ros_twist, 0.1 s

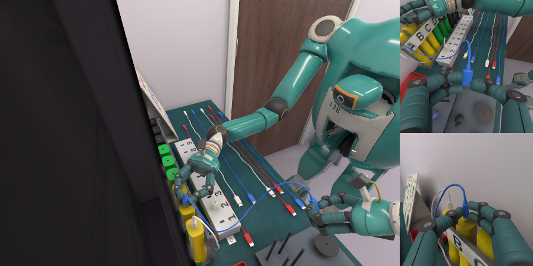R 723 -10 200, 77 64 -1, 64 -77 0, 4, tips 0 -12 144, 12 10 146, -12 9 146. L 475 153 185, 22 -71 -67, -98 -18 -13, 10, tips 0 15 129, 12 -13 131, -12 -11 130. Base. Camera 808 253 633, -34 -68 -65, -88 47 -4

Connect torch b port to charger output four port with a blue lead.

right_twist: {linear: {x: -0.002, y: 0.006, z: -0.029}, angular: {x: 0.00, y: 0.00, z: 0.00}}
right_gripper: {position: 0.000}
right_thumb: {thumb_x: 0.000, thumb_y: 0.000, thumb_z: 0.000}
right_index: {index_x: 0.000, index_y: 0.000, index_z: 0.000}
right_middle: {middle_x: 0.000, middle_y: 0.000, middle_z: 0.000}
left_twist: {linear: {x: 0.000, y: 0.000, z: 0.000}, angular: {x: 0.00, y: 0.00, z: 0.00}}
left_gripper: {position: 0.000}
left_thumb: {thumb_x: 0.000, thumb_y: 0.000, thumb_z: 0.000}
left_index: {index_x: 0.000, index_y: 0.000, index_z: 0.000}
left_middle: {middle_x: 0.000, middle_y: 0.000, middle_z: 0.000}
cmd_vel: {linear: {x: 0.000, y: 0.000}, angular: {z: 0.00}}
